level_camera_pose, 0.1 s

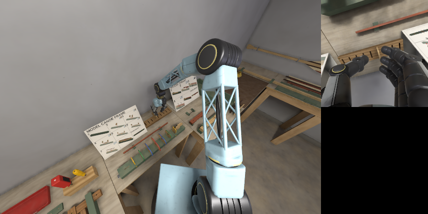R -16 773 644, -7 100 -2, -94 -8 -34, 30, tips 0 -28 176, 30 25 178, 0 26 178, -30 25 178. Base. Camera 951, 0 74 67, 100 0 0
R496693411493600498406492466030t500500500i500500500m500500500r500500500 B500500500

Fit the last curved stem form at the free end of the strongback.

R490695414493600497413492451030t500501500i500499500m500501500
